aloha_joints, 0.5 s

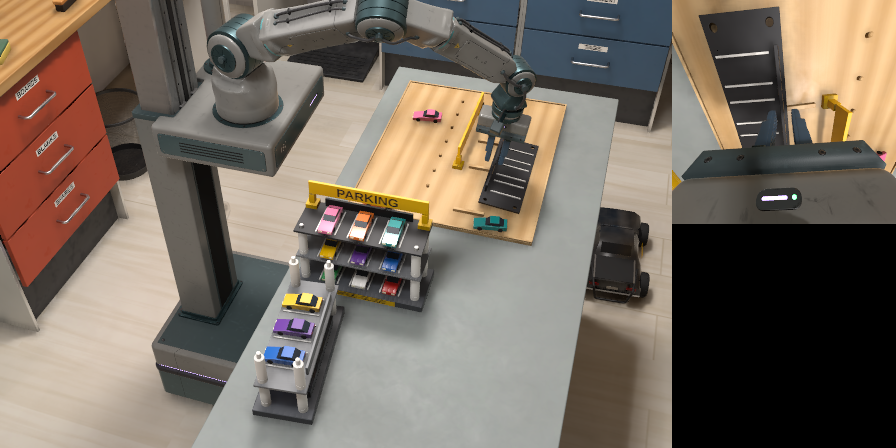R joints 13 61 37 82 -38 56 -55, 627 102 875, -11 1 -99, -99 1 11, 21. Torso joints 588. Base. Camera 801 -1412 2041, -26 69 -67, 95 32 -4
[0.227, 1.071, 0.654, 1.433, -0.667, 0.978, -0.954, 0.19, 0.588, 0.000, 0.000, 0.000]

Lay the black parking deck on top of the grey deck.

[0.221, 1.099, 0.642, 1.429, -0.683, 0.952, -0.946, 0.19, 0.589, 0.000, 0.000, 0.000]
